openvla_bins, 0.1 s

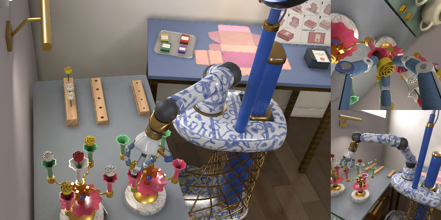R -104 196 1496, -43 78 46, -81 -11 -57, 32, tips 0 -24 147, 20 12 147, -22 12 146. Base. Camera 1489, 10 -73 -68

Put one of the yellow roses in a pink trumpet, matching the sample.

128 128 128 128 128 128 56 128 127 128 129 128 128 127 128 128 128 128 128
